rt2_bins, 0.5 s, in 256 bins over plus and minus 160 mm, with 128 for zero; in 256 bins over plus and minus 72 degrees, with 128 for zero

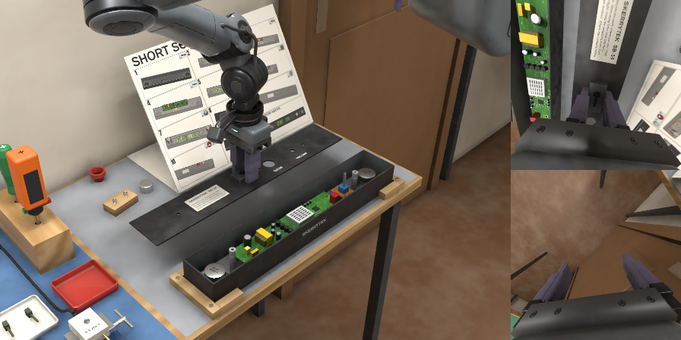R 580 -330 237, 0 0 -100, 36 93 0, 94. L 321 275 87, 1 0 -100, 96 29 1, 27. Base. Camera -614 724 835, 73 -37 -58, -45 -89 0

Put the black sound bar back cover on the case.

0 128 128 128 128 128 128 0 82 99 140 128 128 128 254 128 128 128
